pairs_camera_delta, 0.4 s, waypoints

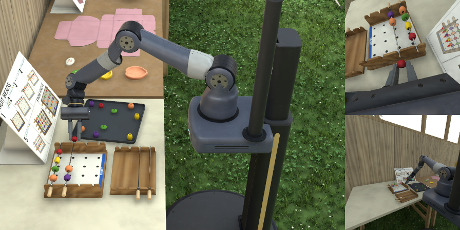R -391 90 2072, 0 99 -14, -100 0 -3, 21. Base. Camera 1376, 2 -80 -60

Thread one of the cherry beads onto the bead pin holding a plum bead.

position x=+1 y=+4 z=-5 rotation rx=+0.1 ry=+0.1 rz=+0.0 grip=-21 | base forward=+0 left=+0 turn_left=+0.0
